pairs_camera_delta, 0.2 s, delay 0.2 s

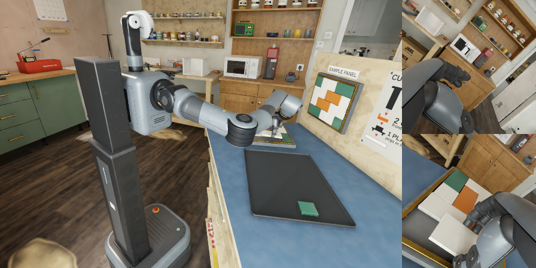R 372 -11 1037, -8 86 50, 14 -48 86, 46, tips 16 13 124, 26 76 124, 6 75 125, -13 42 57. L -197 -399 1362, 98 14 10, 2 51 -86, 96, tips 17 13 122, 29 -106 123, 6 -107 125, -18 -107 121. Base. Camera 509, 2 -89 -45

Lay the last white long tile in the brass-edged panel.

R: position x=+0 y=+7 z=+4 rotation rx=-0.3 ry=+0.2 rz=-0.3 grip=-15 thumb thumb_x=+1 thumb_y=+13 thumb_z=-1 index index_x=+0 index_y=-5 index_z=+0 middle middle_x=+0 middle_y=-6 middle_z=-1 ring ring_x=+0 ring_y=+0 ring_z=+0 | L: position x=+0 y=+0 z=+0 | base forward=+0 left=+0 turn_left=+0.0
